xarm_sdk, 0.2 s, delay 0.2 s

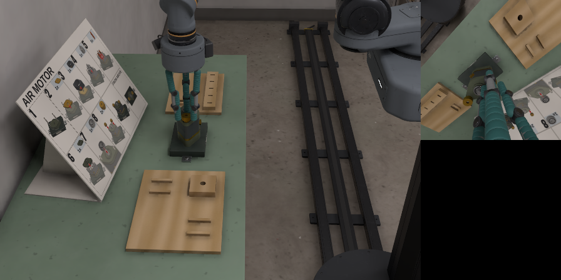R 592 16 111, 0 0 -100, 0 100 0, 29. Base. Camera 457 1156 874, 5 -80 -60, -100 -5 -2
arm.set_servo_cartesian([591.7, 15.6, 110.6, 179.9, -0.1, -179.8])
arm.set_gripper_position(191)
base.move(0.0, 0.0, 0.0)

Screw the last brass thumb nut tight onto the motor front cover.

arm.set_servo_cartesian([601.2, 15.3, 143.4, 180.8, 6.7, -177.0])
arm.set_gripper_position(457)
